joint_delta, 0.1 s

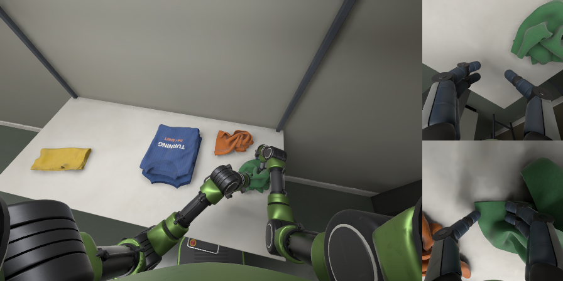R joints 10 2 82 18 -47 152, 536 -279 820, 0 0 -100, -98 -18 0, 41, tips 0 -30 145, 12 29 146, -12 28 146. L joints -50 -5 113 11 -70 163, 330 -110 962, 0 0 -100, 39 -92 0, 41, tips 0 30 145, 12 -29 147, -12 -29 147. Torso joints 747. Base. Head 0 57. Camera 102 -1 1740, 54 0 -84, 0 -100 0

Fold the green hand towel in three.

R501502489503508495501t500500500i500500500m500500500 L500501499500500500501t500500500i500500500m500500500 B500500500
